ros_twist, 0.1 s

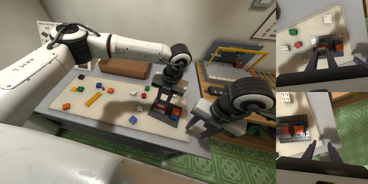R 329 -186 67, 0 0 -100, -45 -89 0, 48. L 432 -35 73, 0 0 -100, -22 -97 0, 30. Base. Head 14 52. Camera 143 19 497, 60 15 -78, 25 -97 0

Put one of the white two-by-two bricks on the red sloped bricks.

right_twist: {linear: {x: 0.000, y: 0.000, z: 0.000}, angular: {x: 0.00, y: 0.00, z: 0.00}}
right_gripper: {position: 0.048}
left_twist: {linear: {x: 0.001, y: 0.002, z: -0.035}, angular: {x: 0.00, y: 0.00, z: 0.00}}
left_gripper: {position: 0.000}
cmd_vel: {linear: {x: 0.000, y: 0.000}, angular: {z: 0.00}}
head: {pan: 0.00, tilt: 0.00}
